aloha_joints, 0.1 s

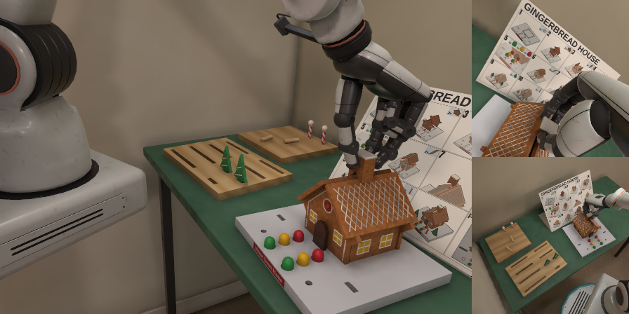R joints 57 5 126 42 24 -74, 407 -397 964, 0 -2 -100, 86 -51 1, 19, tips 22 44 176, 34 84 178, 8 85 178, -14 60 80, -31 60 72. Torso joints 523. Base. Camera -176 -561 1181, 75 55 -37, 60 -80 3
[0.998, 0.090, 2.193, 0.725, 0.417, -1.284, 0.14, 0.022, 0.044, 0.176, 0.034, 0.084, 0.178, 0.008, 0.085, 0.178, -0.014, 0.060, 0.080, -0.031, 0.060, 0.072, 0.523, 0.000, 0.000, 0.000]

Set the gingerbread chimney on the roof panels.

[0.998, 0.096, 2.194, 0.743, 0.410, -1.300, 0.03, 0.022, 0.047, 0.176, 0.033, 0.082, 0.178, 0.008, 0.083, 0.177, -0.015, 0.061, 0.079, -0.031, 0.060, 0.072, 0.523, 0.000, 0.000, 0.000]
